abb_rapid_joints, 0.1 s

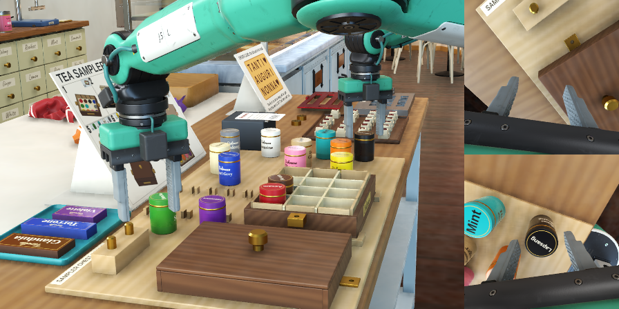R joints 97 76 -109 124 -96 79 -72, 446 -378 77, 0 0 -100, -87 -50 0, 61. L joints 110 48 -123 89 105 -73 -10, 641 348 130, 0 -1 -100, -70 -71 1, 63. Torso joints 556. Base. Camera 231 1196 451, 31 -92 -26, -95 -31 -3
T_ROB_R: MoveAbsJ [97.0,75.9,-109.5,123.6,-95.7,78.5,-71.9], vmax, fine, tool0;
T_ROB_R: g_MoveTo 61.4;
T_ROB_L: MoveAbsJ [110.5,48.4,-123.2,89.3,104.6,-72.6,-9.8], vmax, fine, tool0;
T_ROB_L: g_MoveTo 62.8;
Set_torso [555.8];
Set_base [0.0,0.0,0.0];

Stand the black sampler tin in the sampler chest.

T_ROB_R: MoveAbsJ [95.8,75.7,-109.7,123.4,-96.8,77.4,-71.7], vmax, fine, tool0;
Set_base [-0.2,0.0,0.0];
